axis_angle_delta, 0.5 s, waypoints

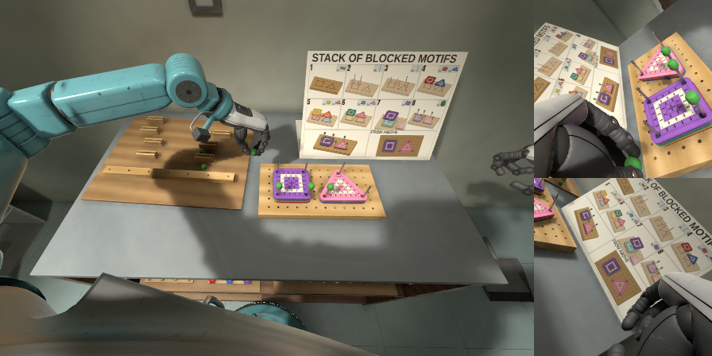R 556 -452 122, 8 9 -99, 71 69 12, 9, tips 18 30 107, 18 64 107, 7 43 74. L 501 140 128, 0 1 -100, -54 84 0, 8, tips 15 -35 125, 25 -58 126, 6 -58 125. Base. Head 14 55. Camera 159 17 520, 56 14 -82, 24 -97 0

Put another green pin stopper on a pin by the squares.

right position: 0.0 0.0 0.0; rotation: 0.96 -0.26 -0.13 0.1; gripper: 0.9; thumb: 0.0 0.0 0.0; index: 0.0 0.0 0.0; middle: 0.0 0.0 0.0
left position: 0.6 -6.6 -0.2; rotation: -0.59 -0.81 0.02 0.2; gripper: 0.0; thumb: 0.1 -0.9 -0.2; index: -0.1 0.6 -0.1; middle: 0.0 0.3 -0.1
base: 0.0 0.0 0.0
head: -0.1 0.0
